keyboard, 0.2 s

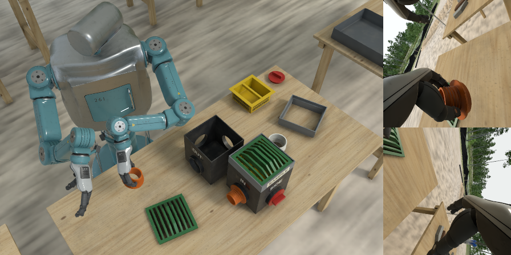R -434 1123 595, -54 77 -34, 54 0 -84, 96, tips 15 -12 123, 21 106 124, 4 106 125. L -266 1230 754, 26 96 4, -1 -4 100, 50, tips 16 -15 125, 21 -80 125, 3 -80 125. Base. Camera 1397, -2 78 63, 100 3 0

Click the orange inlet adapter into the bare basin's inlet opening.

L> d28 r30 s19 i1 q4 j7 x15
